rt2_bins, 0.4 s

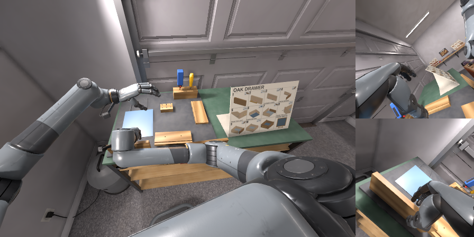R 498 88 78, -2 1 -100, 99 -11 -3, 37, tips 17 20 123, 26 73 125, 6 73 124, -15 74 121. L 575 -48 267, 0 -71 -70, 1 70 -71, 85, tips 17 4 123, 28 -97 124, 6 -98 125, -17 -97 121. Base. Camera 124 -25 635, 62 -22 -75, -33 -94 0

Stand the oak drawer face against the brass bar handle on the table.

0 122 65 136 131 125 119 43 128 110 128 130 146 128 128 145 128 126 145 128 128 128 128 128 128 128 29 128 128 128 128 128 128 128 128 128 128 128 128 128 128 128
